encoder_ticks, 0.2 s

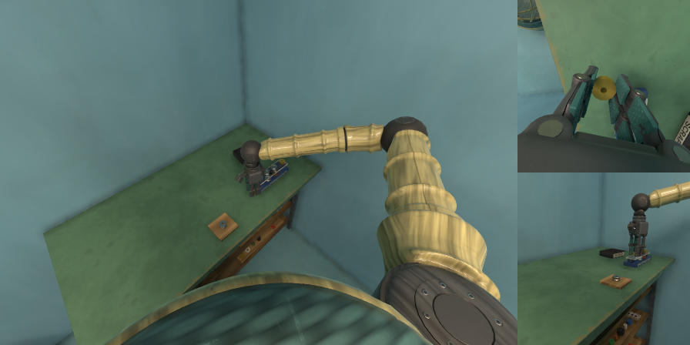R joints 80 51 78 109 78 74 -30, 678 -226 102, 0 0 -100, 100 1 0, 29. Torso joints 846. Base. Camera 124 -31 844, 63 -26 -73, -37 -93 0
2963,2631,2935,3285,2931,2885,1701,29,846,0,0,2048

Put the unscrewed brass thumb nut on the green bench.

2925,2626,2943,3277,2901,2867,1984,20,845,0,0,2048
